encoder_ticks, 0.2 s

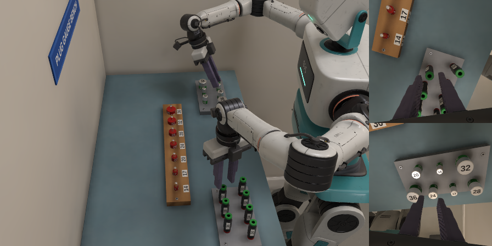R joints 89 54 -91 90 -73 104 -132, 397 -301 99, -40 8 -91, -18 -98 -1, 28. L joints 123 53 -124 125 -78 73 9, 364 223 109, 0 -1 -100, -83 -56 0, 35. Torso joints 387. Base. Camera 416 1013 991, 6 -76 -65, -100 -8 0
3055,2668,1014,3075,1222,3232,548,28,3442,2648,633,3475,1160,2879,2152,35,387,0,0,2048

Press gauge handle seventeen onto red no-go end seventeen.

3044,2703,1006,3080,1179,3256,433,28,3442,2647,633,3475,1160,2879,2153,35,387,0,0,2048
